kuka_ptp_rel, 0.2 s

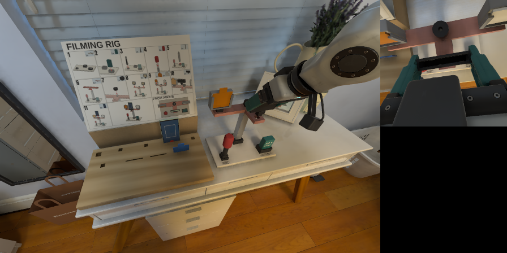R joints 57 100 -86 104 -99 61 -145, 886 12 1008, 55 17 -82, 30 -96 0, 79. Torso joints 330. Base. Head 4 44. Camera 524 200 1255, 71 5 -70, 7 -100 0

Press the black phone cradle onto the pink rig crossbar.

PTP_REL {A1 -0.69, A2 -0.15, A3 -0.87, A4 -0.27, A5 -0.77, A6 0.21, A7 0.82}
GRIP(66.9)
